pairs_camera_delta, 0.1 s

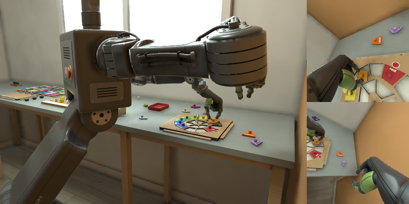R 300 -25 748, 1 97 24, 87 -13 48, 13, tips 15 27 124, 15 67 125, 7 44 74, -10 40 66, -22 39 60. L 288 69 1102, 0 97 23, -100 2 -6, 12, tips 15 -28 125, 15 -66 125, 6 -43 74, -10 -40 66, -22 -39 59. Base. Camera 372, 0 -97 -23

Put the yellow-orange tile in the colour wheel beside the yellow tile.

R: position x=+0 y=+0 z=+0 grip=-1 thumb thumb_x=+0 thumb_y=+0 thumb_z=+0 index index_x=+0 index_y=+0 index_z=+0 middle middle_x=+0 middle_y=+0 middle_z=+0 ring ring_x=+0 ring_y=+0 ring_z=+0 little little_x=+0 little_y=+0 little_z=+0 | L: position x=+0 y=+9 z=+2 grip=-10 thumb thumb_x=+1 thumb_y=-7 thumb_z=+0 index index_x=+0 index_y=+5 index_z=+0 middle middle_x=+0 middle_y=+0 middle_z=-1 ring ring_x=+0 ring_y=+0 ring_z=+0 little little_x=+0 little_y=+0 little_z=+0 | base forward=+0 left=+0 turn_left=+0.0
